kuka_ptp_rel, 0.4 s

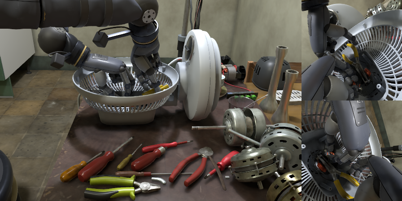R joints 84 -4 -90 29 108 -64 -89, 692 43 86, 39 -11 -91, -31 92 -24, 58, tips 15 9 124, 23 82 125, 6 83 125, -10 42 58, -21 41 53. L joints 75 25 -100 100 -164 75 -84, 610 58 50, 32 3 -95, -95 -6 -32, 6, tips 14 -37 122, 24 -57 124, 6 -59 124, -10 -41 61, -21 -41 55. Torso joints 351. Camera 666 -647 396, 3 89 -45, 100 -2 2

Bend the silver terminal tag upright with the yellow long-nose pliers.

R: PTP_REL {A1 0.78, A2 -2.23, A3 -3.27, A4 -0.42, A5 -3.65, A6 0.21, A7 5.22}
R: GRIP(57.6)
R: SET_thumb({thumb_x -0.1, thumb_y 0.9, thumb_z 0.0})
R: SET_ring({ring_x 0.0, ring_y -0.2, ring_z 3.5})
R: SET_little({little_x 0.8, little_y -2.3, little_z 2.1})
L: GRIP(3.0)
